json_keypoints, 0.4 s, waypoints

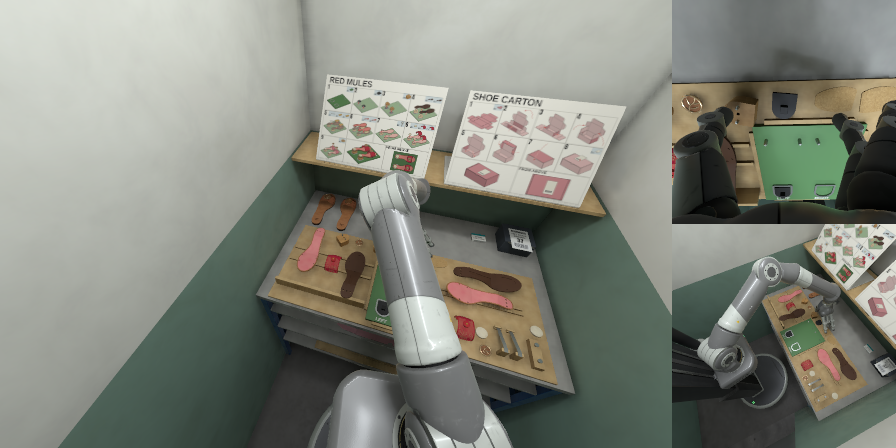R 716 5 880, 0 0 -100, -23 -97 0, 139, tips 0 -83 177, 30 124 157, 0 80 179, -30 125 157. Base. Camera 19 169 1711, 67 10 -73, 15 -99 0
{"arm": {"points": [716.4, 4.6, 1000.4, 734.0, 82.4, 880.5, 697.7, -72.6, 880.4], "thumb": [0.0, -82.9, 176.7], "index": [30.3, 124.3, 157.4], "middle": [0.0, 79.6, 178.9], "ring": [-30.3, 124.5, 156.8]}, "base": [0.0, 0.0, 0.000]}

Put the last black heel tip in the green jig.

{"arm": {"points": [710.9, 4.2, 994.4, 713.9, 70.7, 874.4, 706.9, -62.0, 874.3], "thumb": [0.0, -71.8, 176.2], "index": [30.3, 124.8, 157.4], "middle": [0.0, 62.6, 178.3], "ring": [-30.3, 124.9, 156.4]}}
